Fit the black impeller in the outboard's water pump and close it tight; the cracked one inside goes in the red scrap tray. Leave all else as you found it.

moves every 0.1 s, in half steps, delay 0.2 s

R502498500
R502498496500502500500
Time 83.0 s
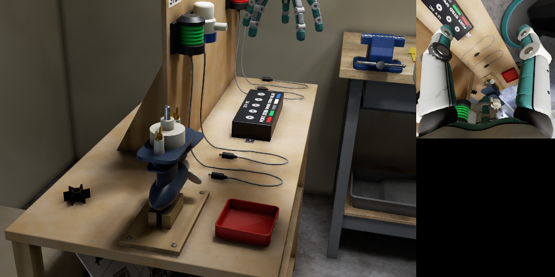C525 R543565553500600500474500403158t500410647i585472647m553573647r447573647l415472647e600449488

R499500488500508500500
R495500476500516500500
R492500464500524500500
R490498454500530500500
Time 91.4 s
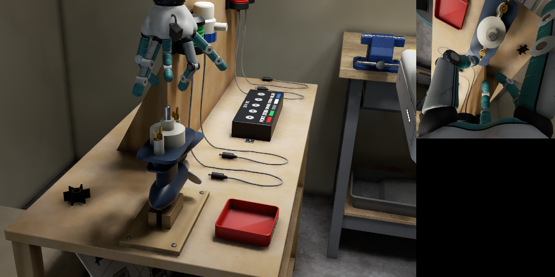C525 R482580496500600500428500570049t500465646i611464630m518525646r482525646l389464630e561459468

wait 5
R504498500
hold
R502498500
hold
hold
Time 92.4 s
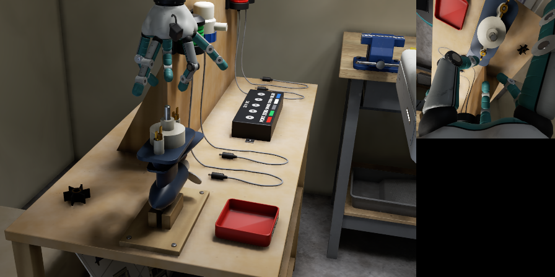C525 R482580496500600500428500570049t500467646i613464629m519526646r481527646l387464629e561459468

hold
R502496500
Re506508498
Re510514496
Re512518495
Re512520495
Re514524495
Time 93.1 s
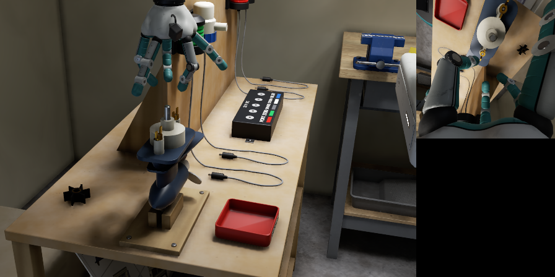C525 R482580496500600500428500570049t500467646i613464629m519526646r481527646l387464629e562461467

R504496502e514526495
Re516528495
Re514530495
Re514532495
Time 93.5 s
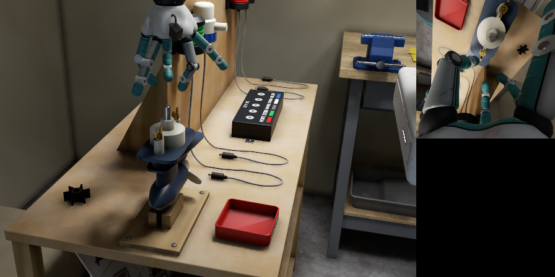C525 R482580496500600500428500570049t500467646i613464629m519526646r481527646l387464629e566467466

Re514532495
Re512534495
Re512534495
Re512534495
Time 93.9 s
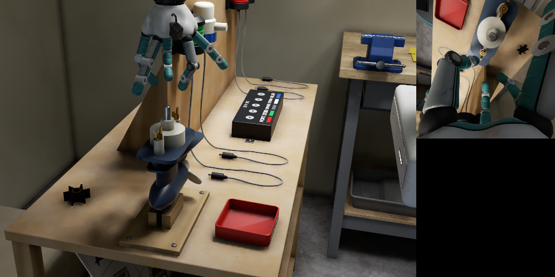C525 R482580496500600500428500570049t500467646i613464629m519526646r481527646l387464629e569474465

R502500500e510534496
Re508530496
Re506524498
R502500502e504518498
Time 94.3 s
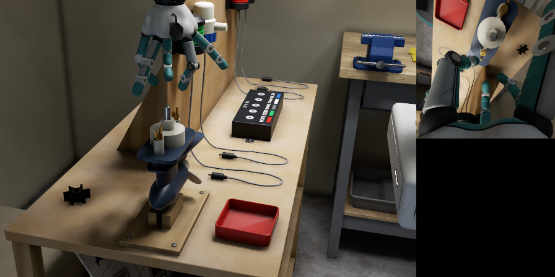C525 R482580496500600500428500570049t500467646i613464629m519526646r481527646l387464629e572481464

Re502514500
hold
hold
hold
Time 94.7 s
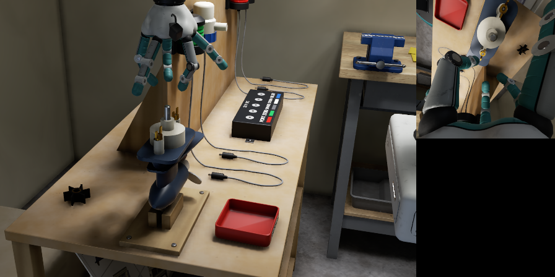C525 R482580496500600500428500570049t500467646i613464629m519526646r481527646l387464629e573484463

hold
R504516502
R506534504
R506550506
